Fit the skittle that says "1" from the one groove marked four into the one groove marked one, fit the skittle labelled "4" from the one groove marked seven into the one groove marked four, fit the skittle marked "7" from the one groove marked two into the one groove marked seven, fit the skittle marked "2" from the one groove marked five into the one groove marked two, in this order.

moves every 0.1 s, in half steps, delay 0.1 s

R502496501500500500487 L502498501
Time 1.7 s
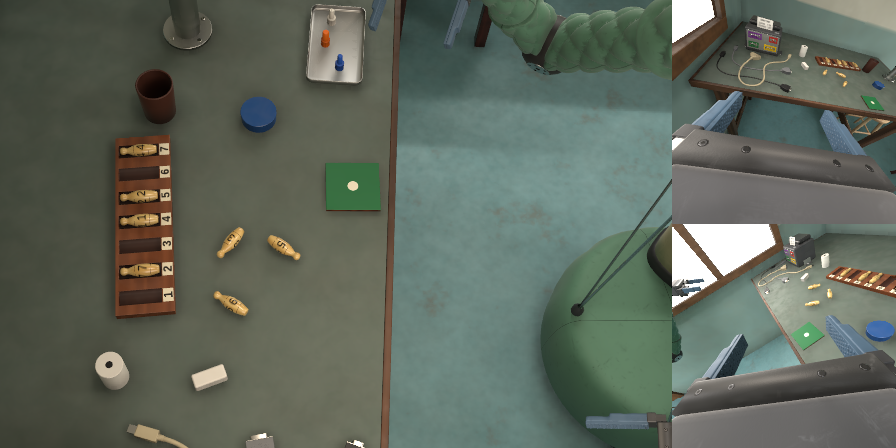C562 R536779478469534411408514537110e619865545 L586785317407535509510500600110e727853299

R500494494502504499500
R495490483503512497481
R484484467507520496500 L504496499
R473480450512528492487
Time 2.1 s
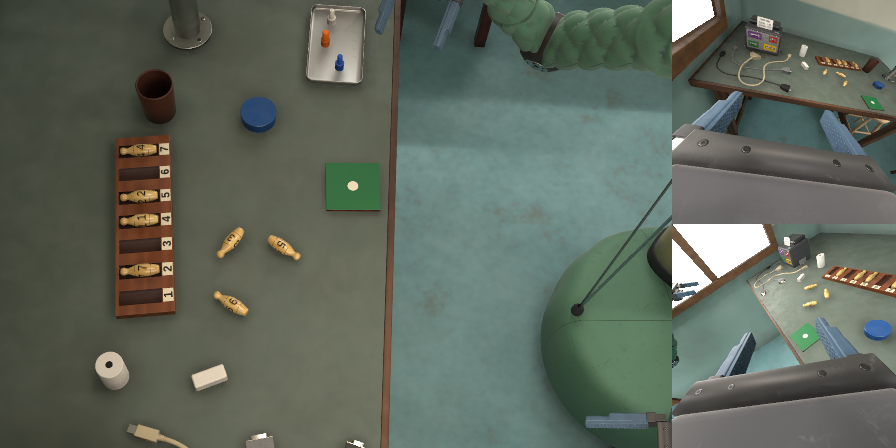C562 R534778475465536414411515543085e618864546 L586785317407535509510500600110e727853299

R460478433514532492500
R447480424514534492488
R436486423512534492500
R428492423512536492487
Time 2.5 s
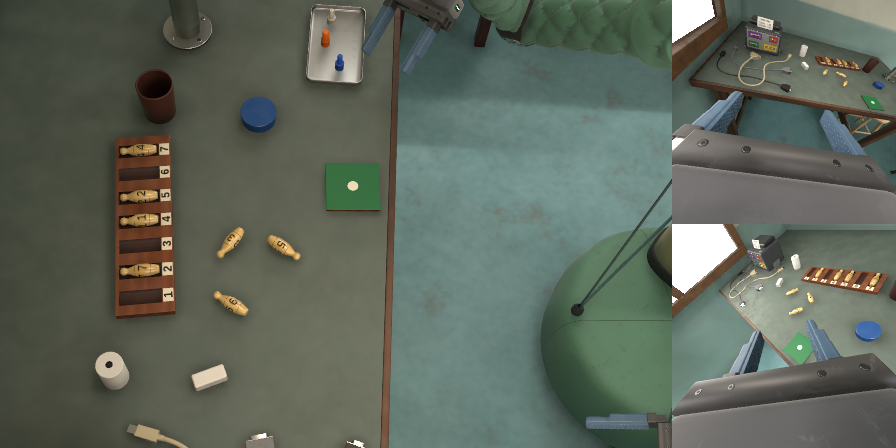C562 R523775460449548428425515564060e603853553 L586785317407535509510500600110e727853299

R424502431514534490500
R419508438514534490487
R415516444514534492500
R410524449514536492500
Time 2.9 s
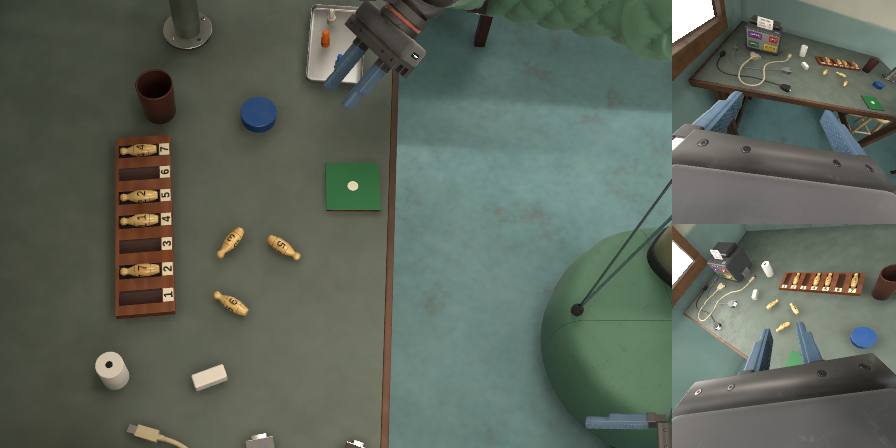C562 R506776446437558448444513582034e580834556 L586785317407535509510500600110e727853299

R408530456514536492500e412396497 L502496501
R410534462512534492500e417388493
R409540466514534492500e419386486
R408544469514534492500e419374480
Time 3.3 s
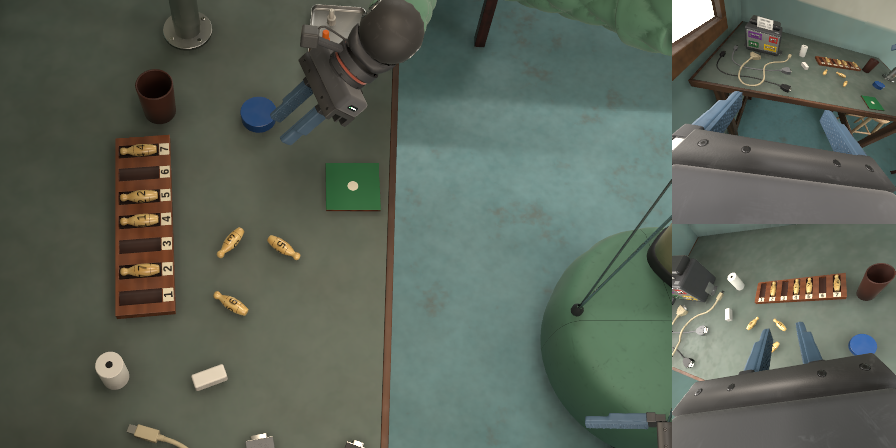C562 R485784436431567472468507594034e562813555 L586785317407535509510500600110e727853299

R411544474512530492500
R412548476508524493500 L504498501
R424542483505514496500
R450528492502506499500
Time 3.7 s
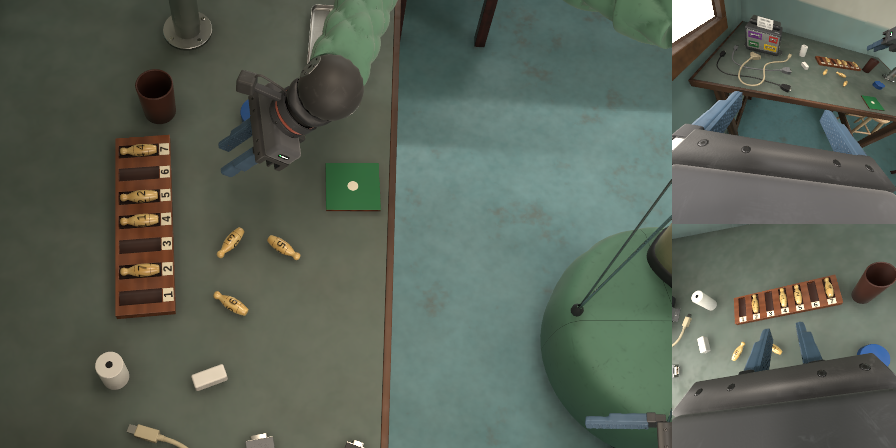C562 R465795430431572491487500599034e546787551 L586785317407535509510500600110e727853299

R465520495
R469520494e484430494
R469518492e481390493 L502496499
R469518494e479344485 Le494502502
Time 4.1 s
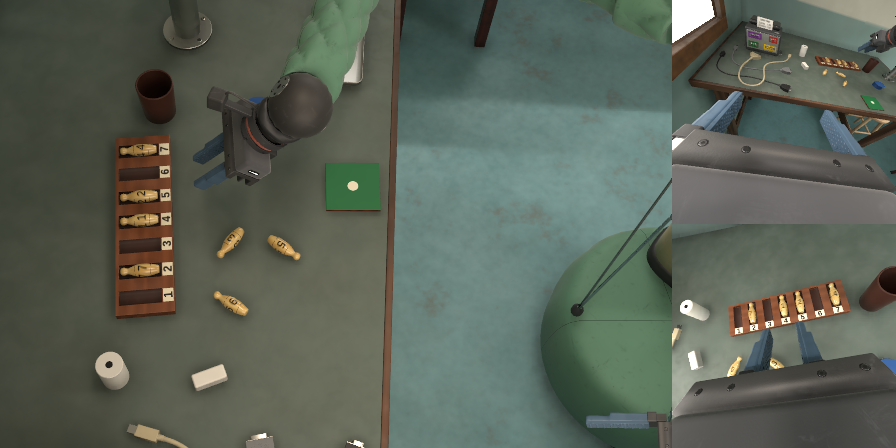C562 R456801428431572492489500599034e542774549 L586785317407535509510500600110e727853299

R468520499e479322471
R467526495e481336458
R463518494e479360442
R465528495e479392435
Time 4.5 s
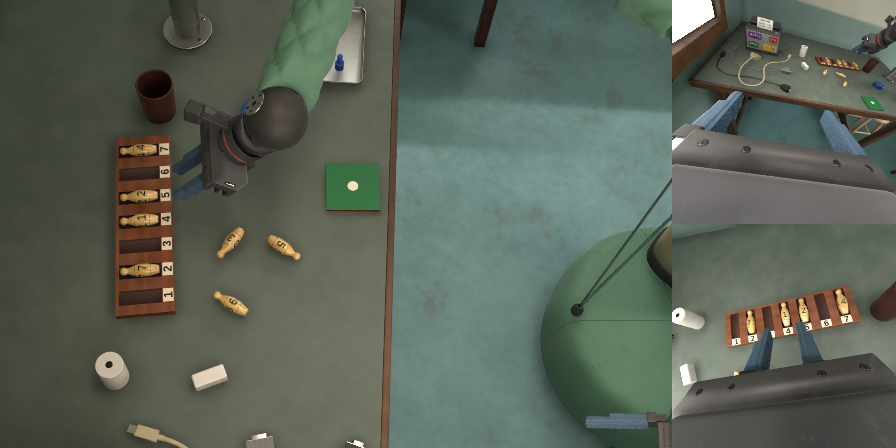C562 R448806427431572493489500599034e539744545 L586785317407535509510500600110e727853299

R450540494e474386412
R440554493e466394383
R445552491e467436395
R460544493e473484429
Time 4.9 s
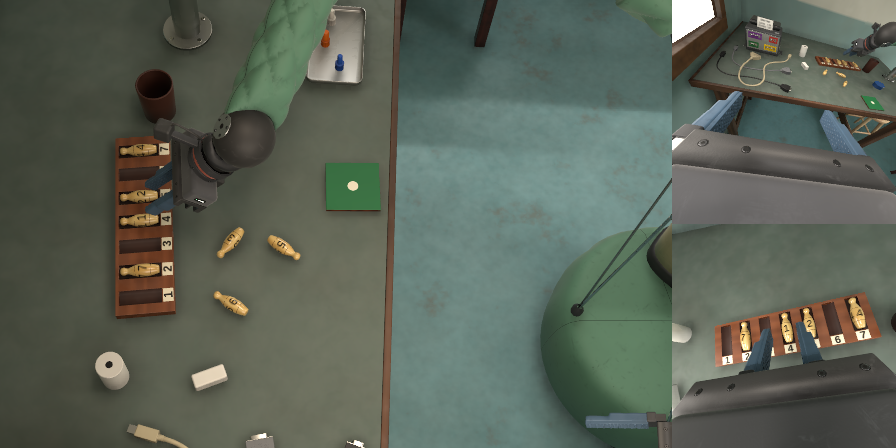C562 R436817425431572493489500599034e534721529 L586785317407535509510500600110e727853299

R477528498
R490512503
R501500502
hold
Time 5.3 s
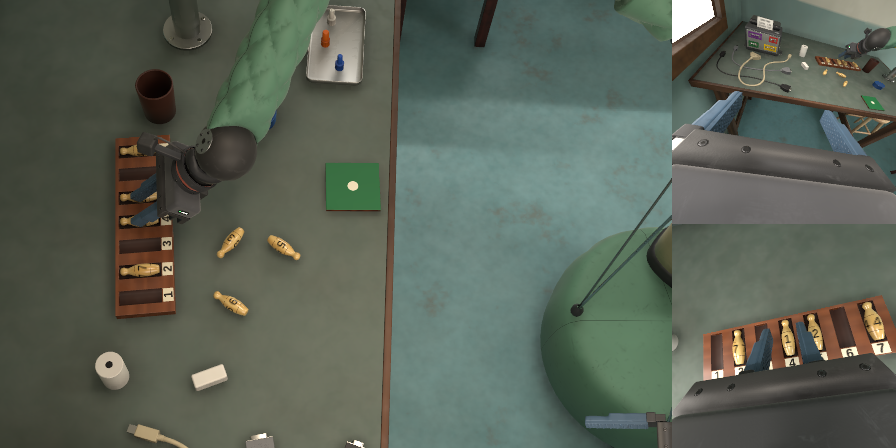C562 R431823424431572492489500599034e531720521 L586785317407535509510500600110e727853299

hold
R502496501
hold
hold
R503494503
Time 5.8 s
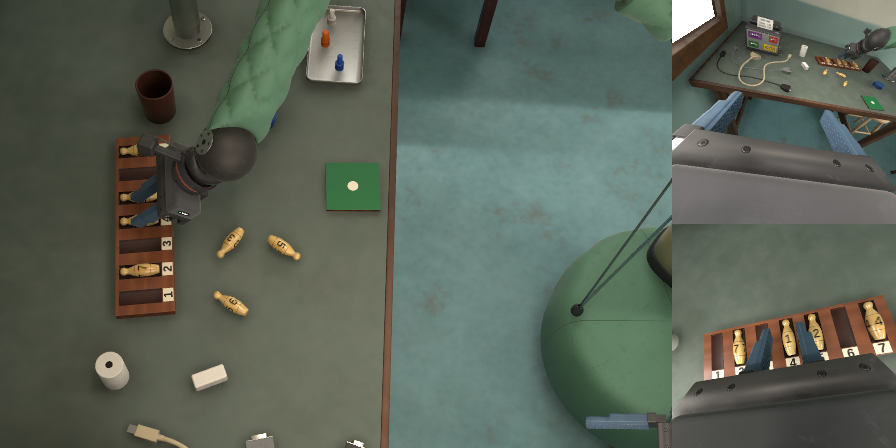C562 R431823424431572492489500599034e531720521 L586785317407535509510500600110e727853299

R506492505
R506490505
hold
hold
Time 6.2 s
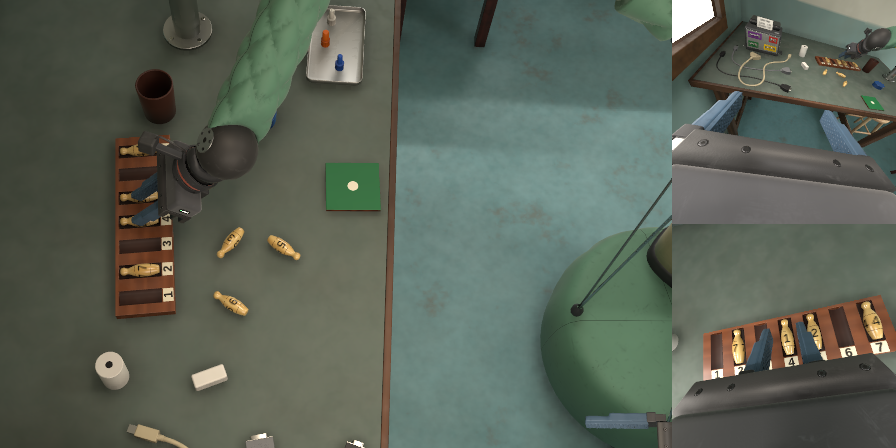C562 R431822425431572492489500599034e531720522 L586785317407535509510500599110e727853299

hold
R502504499
R502514499
R502524501
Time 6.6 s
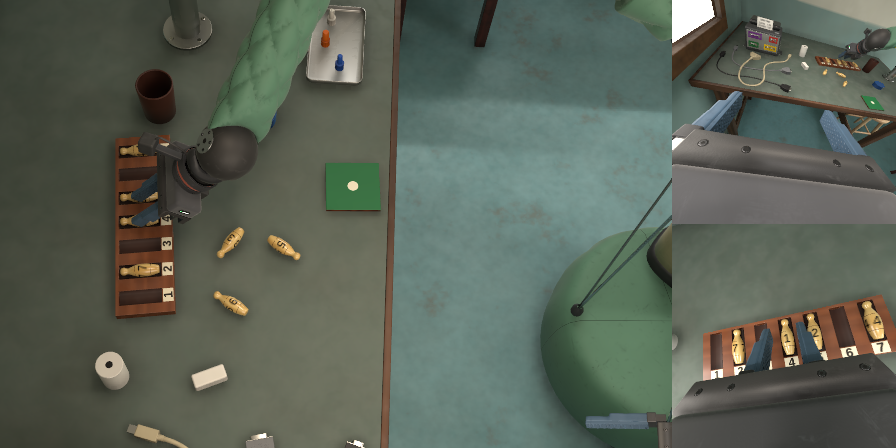C562 R431824424431572492489500599034e531720521 L586785317407535509510500600110e727853299

R502526501
R502520501
R504508501
R504500501
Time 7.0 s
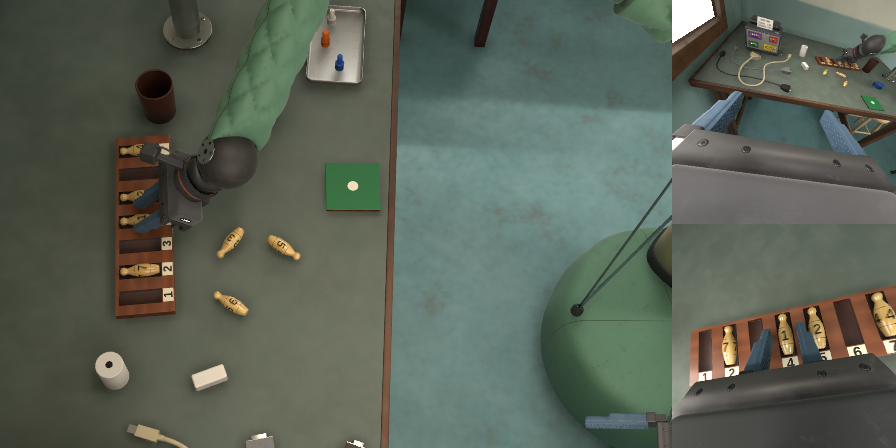C562 R431829424431572492489500599034e529723519 L586785317407535509510500599110e727853299

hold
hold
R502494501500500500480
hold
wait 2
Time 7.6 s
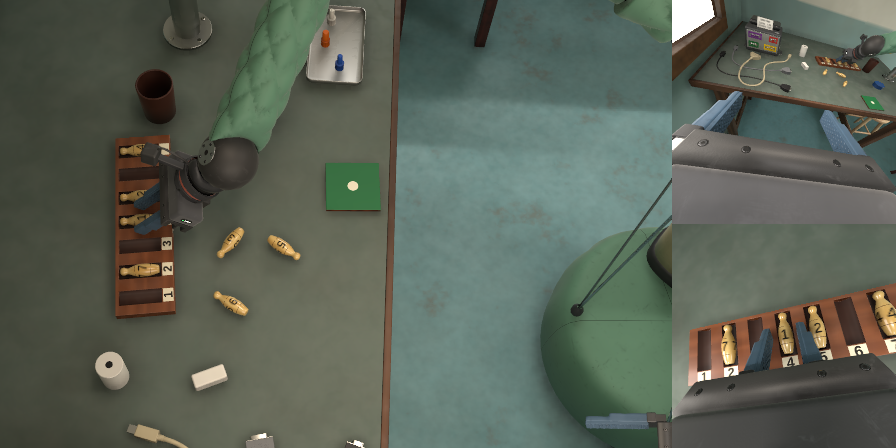C562 R431830424431572492489500599028e529723519 L586785317407535509510500600110e727853299

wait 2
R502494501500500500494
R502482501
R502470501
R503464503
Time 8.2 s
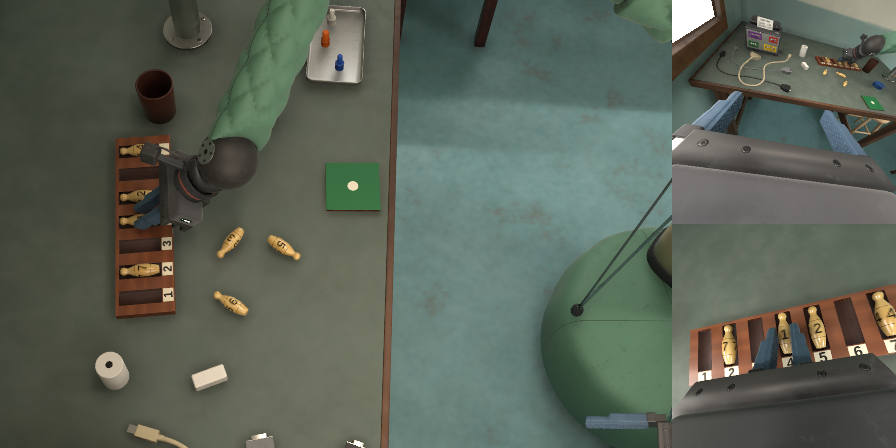C562 R431829424431572492489500599018e529723520 L586785317407535509510500599110e727853299

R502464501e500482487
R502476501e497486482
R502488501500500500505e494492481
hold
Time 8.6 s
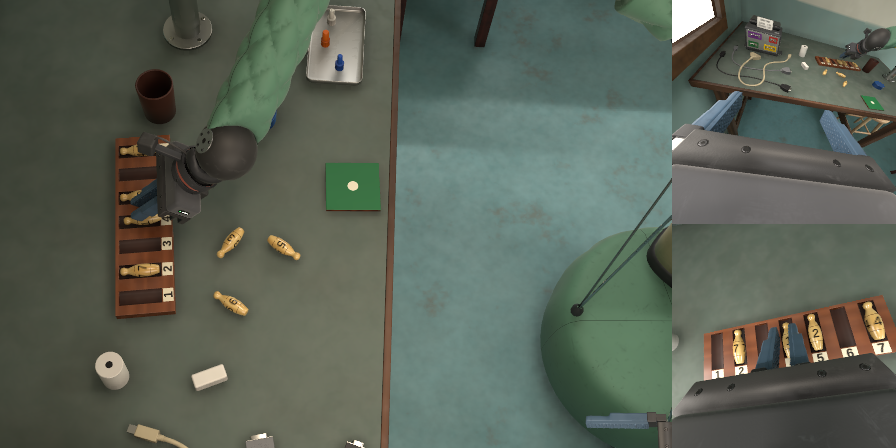C562 R431823424431572492489500599012e531720521 L586785317407535509510500599110e727853299

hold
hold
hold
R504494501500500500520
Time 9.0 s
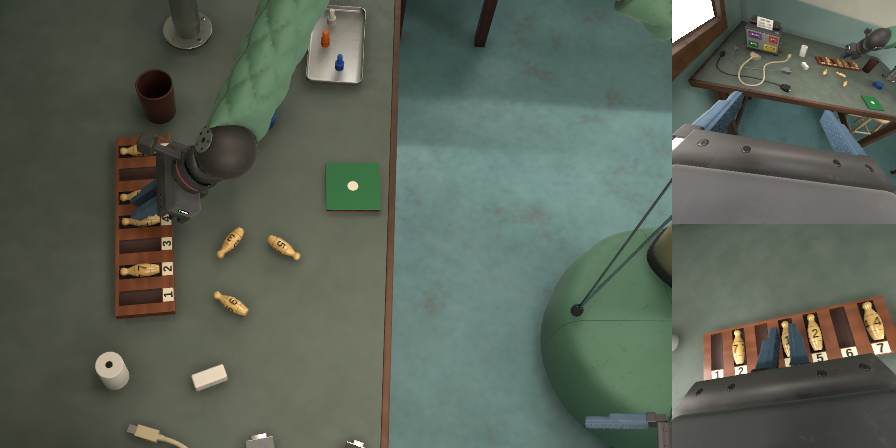C562 R431823424431572492489500599014e531720521 L586785317407535509510500599110e727853299

hold
R502496501
R502502501
R504510501501500502500
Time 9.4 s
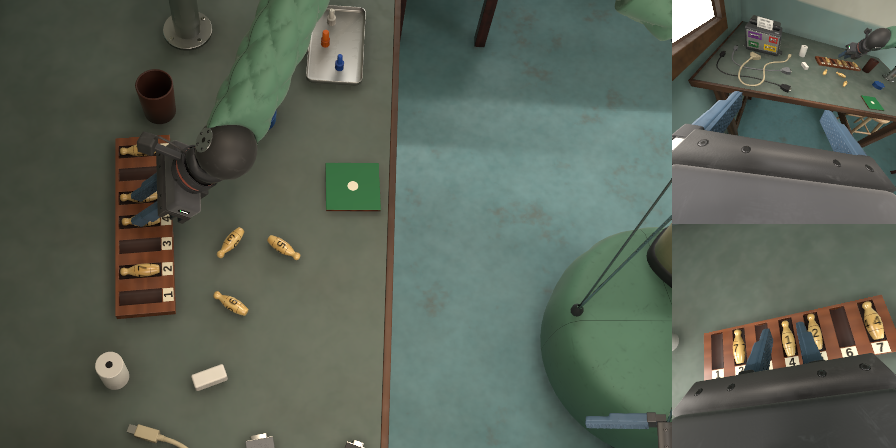C562 R431823424432572492489500599034e531720521 L586785317407535509510500599110e727853299

R507520502
R507526502
R504520501
R502512501
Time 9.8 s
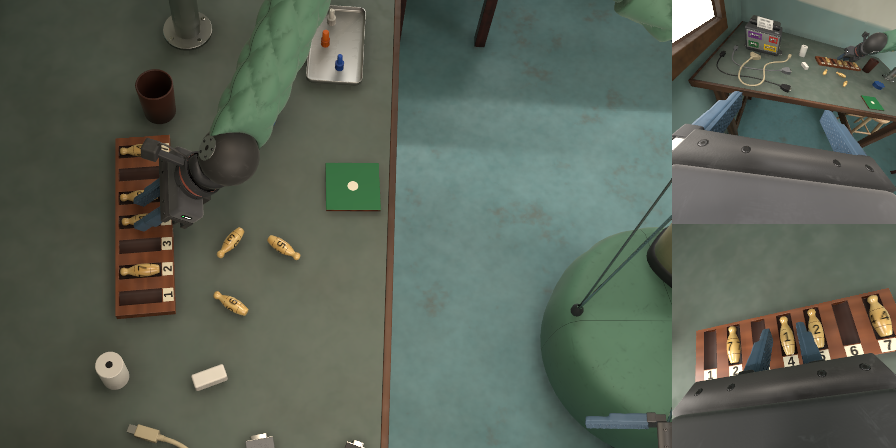C562 R432828424431572492489500599034e530722520 L586785317407535509510500600110e727853299

hold
hold
R502494501500500500480
hold
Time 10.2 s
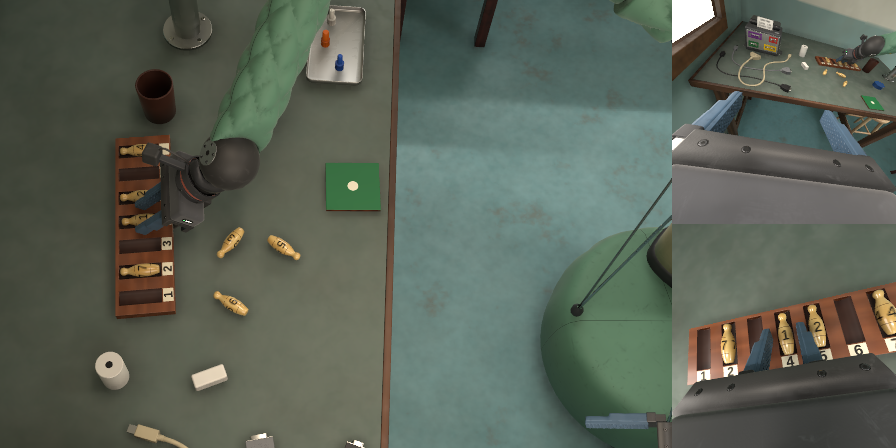C562 R432830424431572492489500599034e529723519 L586785317407535509510500599110e727853299

hold
hold
hold
R502484501500500500493
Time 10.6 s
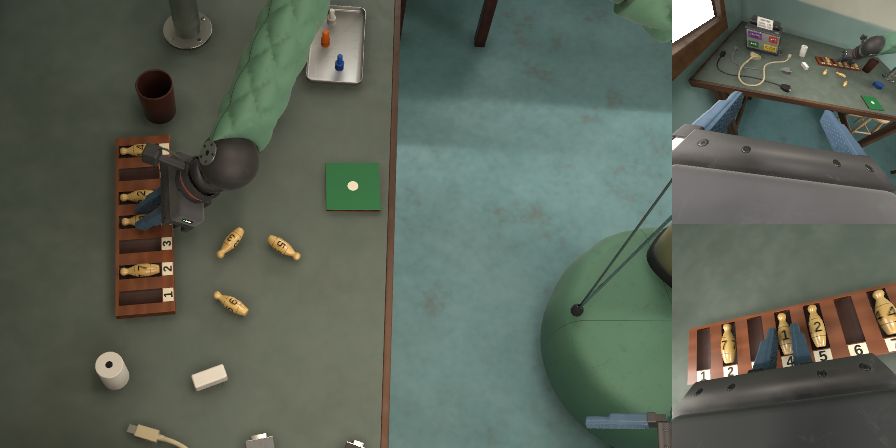C562 R432830424431572492489500599019e529723519 L586785317407535509510500600110e727853299

R502472501500500500504
R504464501
R504462501
R502472501
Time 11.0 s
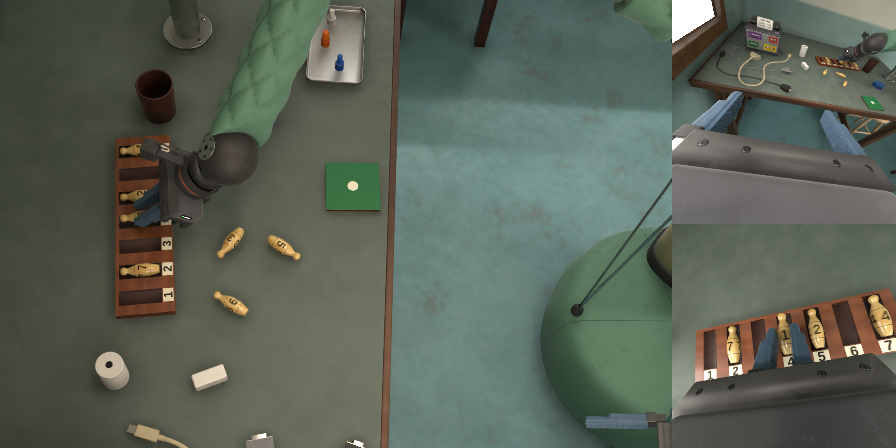C562 R432826424431572492488500599019e530722521 L586785317407535509510500599110e727853299

hold
hold
hold
hold
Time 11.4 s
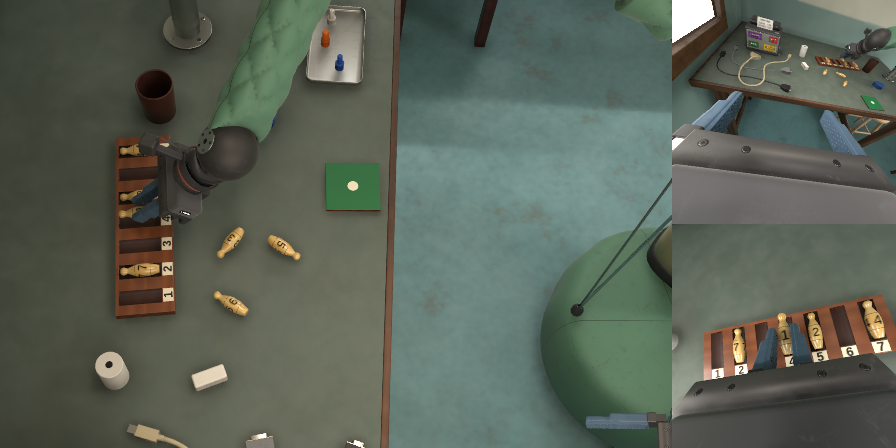C562 R432823424431572492489500599019e531721521 L586785317407535509510500600110e727853299

R505494503
hold
hold
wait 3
R502494499
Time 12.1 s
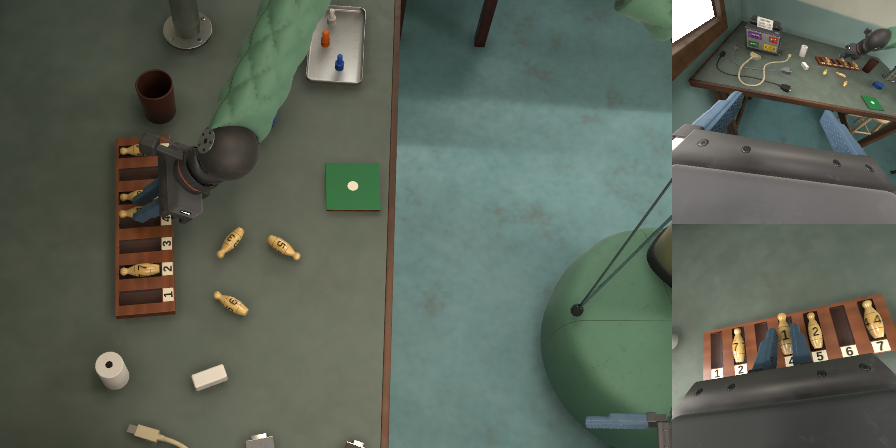C562 R432823424431572492489500599019e531721522 L586785317407535509510500599110e727853299

hold
hold
hold
R505490490e491488469
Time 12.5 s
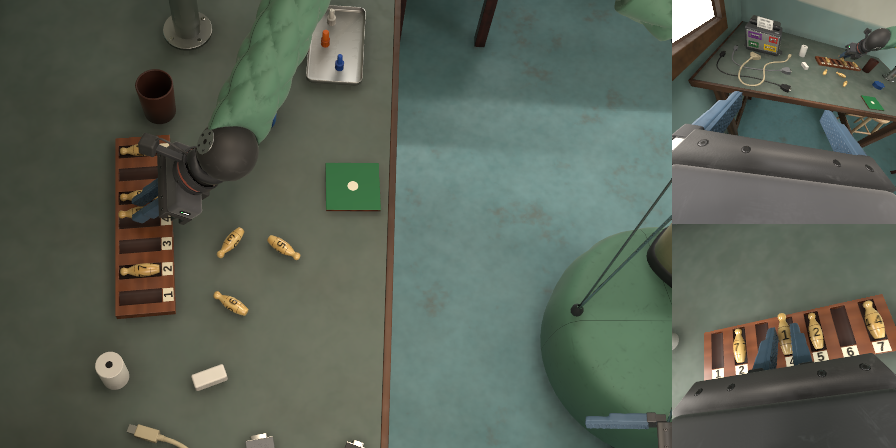C562 R432823424431572492489500599019e531721521 L586785317407535509510500600110e727853299

R507486475e489480455
R509482454e483476436
R510480435e480474418
R511484416e477474400
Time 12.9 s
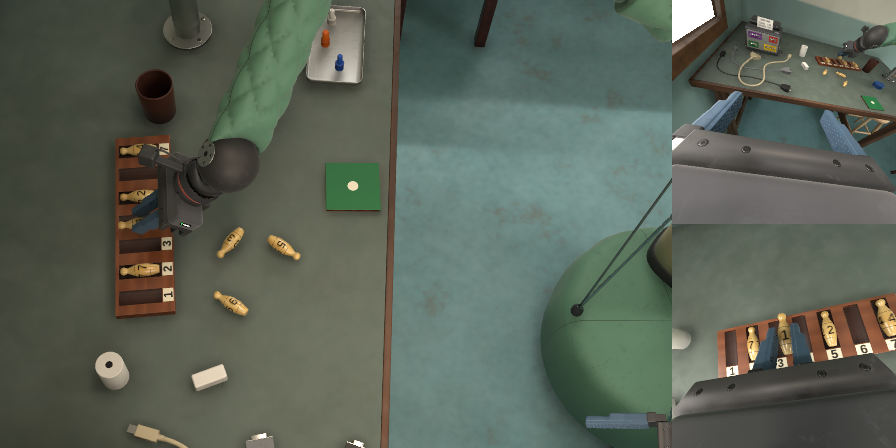C562 R433821416431572492489500599019e529717516 L586785317407535509510500600110e727853299

R513492402e477478386
R513502402e479486383
R513516415e479500394
R508530448e482512418
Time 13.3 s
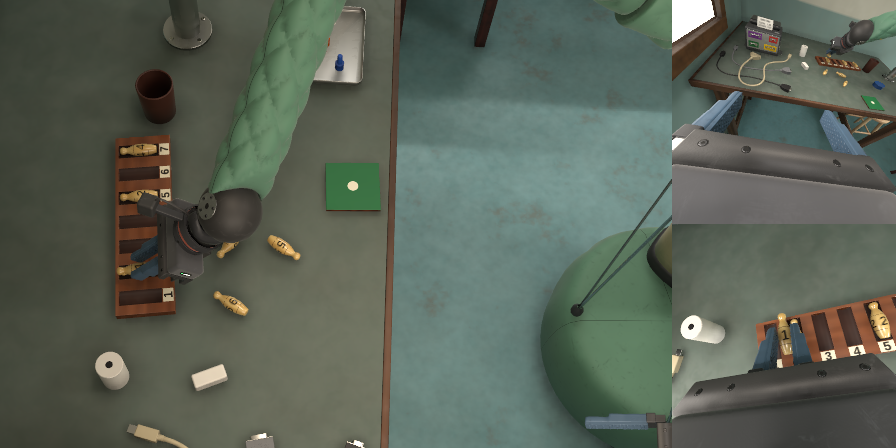C562 R434821396431572493489500599019e526712496 L586785317407535509510500599110e727853299

R505538480e485524448
R503530497e489524468
R502516501 L503496503
R502504501
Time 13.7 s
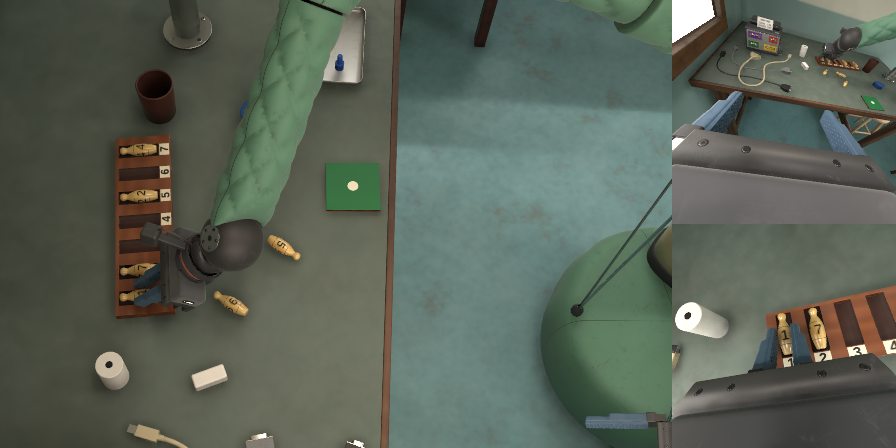C562 R435829391431572492489500599019e523714487 L586785317407535509510500600110e726853299

R504498501501500502515 L502498499
hold
R502496501
hold
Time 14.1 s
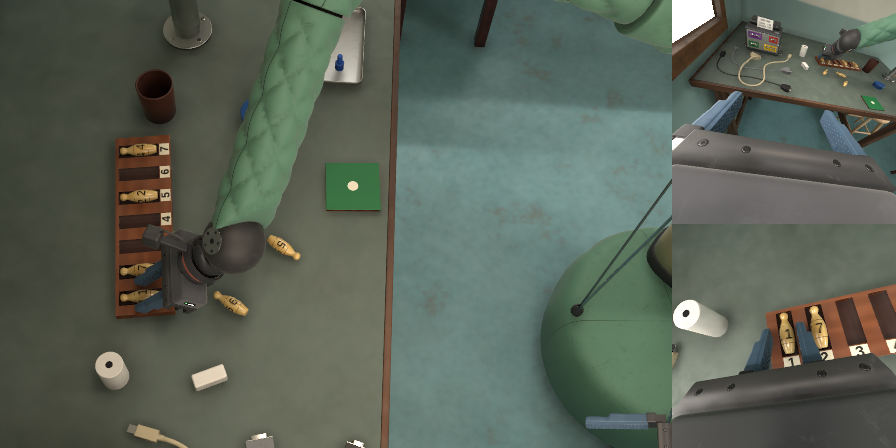C562 R435830391431572492488500599034e523715486 L586785317407535509510500600110e727853299

hold
hold
R503484503
R502470508
R498460530 L504496501
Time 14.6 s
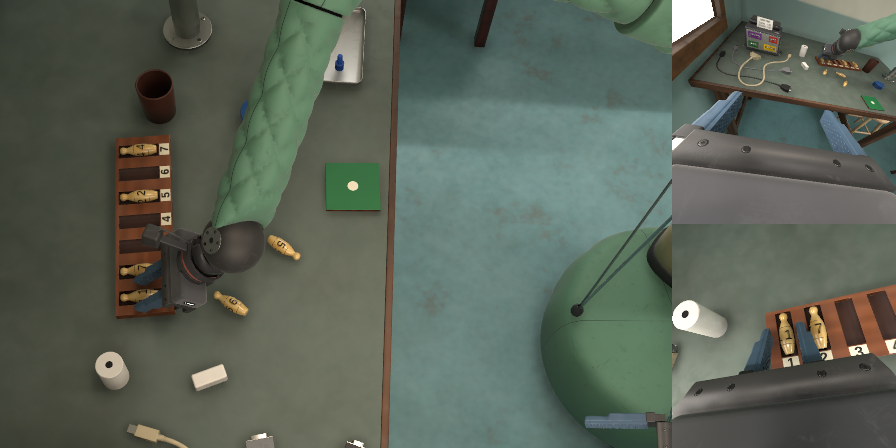C562 R435829391431572492489500599034e523714486 L586785317407535510510500599110e726853299

R495456556
R493464583
R490476601
R488486610
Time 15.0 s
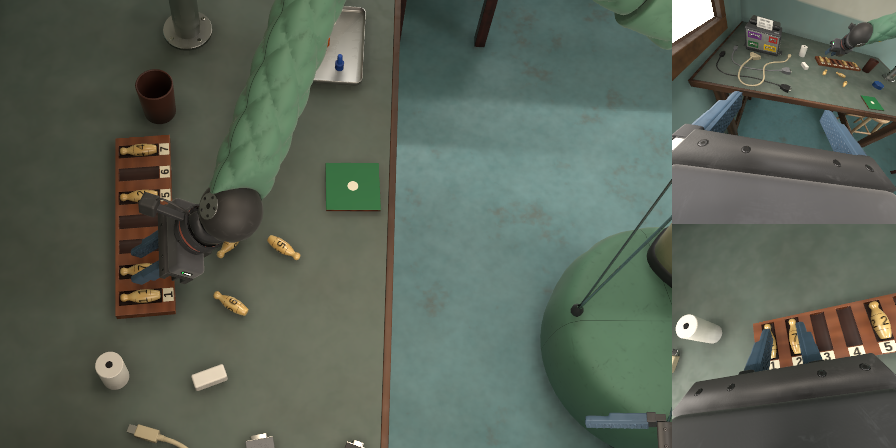C562 R434821402431572492488500599034e526713500 L586785317407535510510500599110e726853299

R488490610500502500500e519528586
R489494605e521528579
R490496601500500500500e522532575
R492498596e522502548
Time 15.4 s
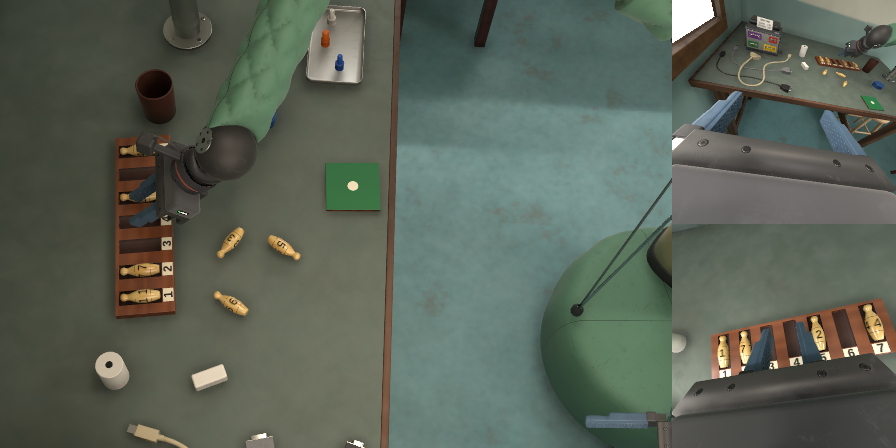C562 R431820425431572492489500599034e532720523 L586785317407535509510500599110e727853299

R491500596e523462520
R490500595e519466515
R494504585e514488519 L504498499
R495510570
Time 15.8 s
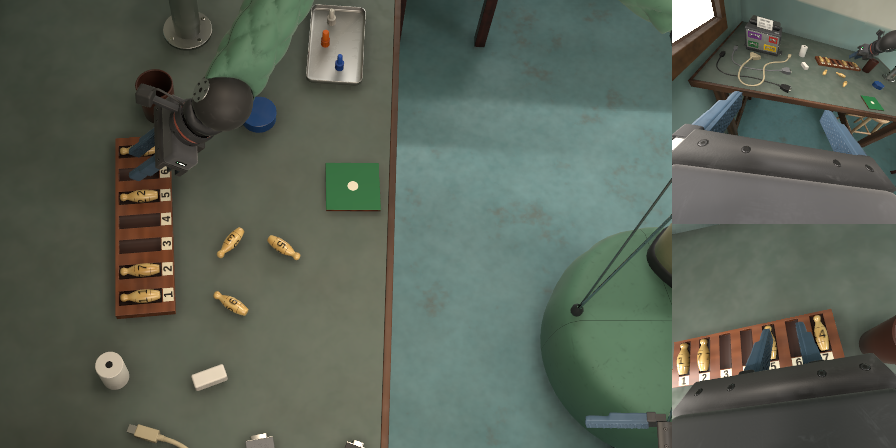C562 R429821446431572492488500599034e538716533 L586785317407535510510500599110e727853299

R496508545
R500506523
hold
L504496499
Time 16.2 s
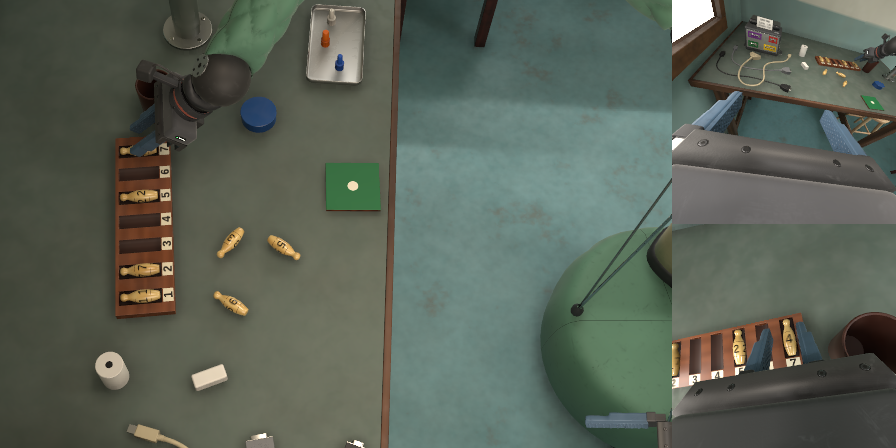C562 R427824457431572492489500599034e541715537 L586785317407535510510500599110e727853299

hold
R504496501
hold
hold
R504496501
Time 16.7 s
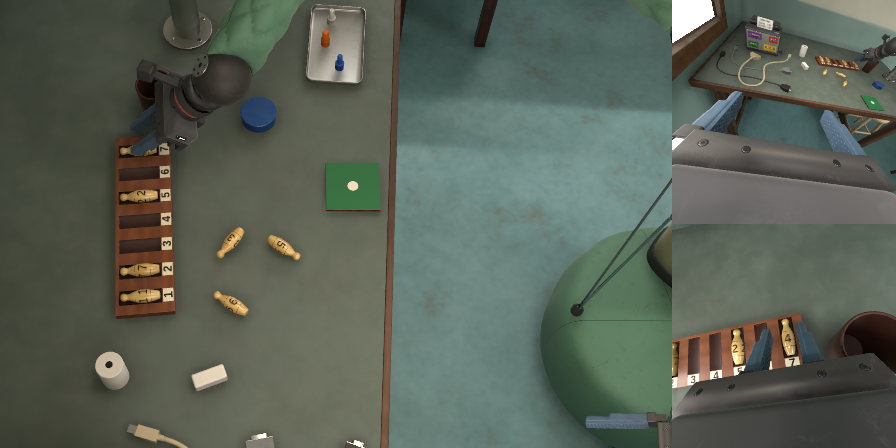C562 R427824457431572492489500599034e541715537 L586785317407535509510500599110e727853299

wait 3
R502504501
R502512501
R504520501
R504520501e486534496
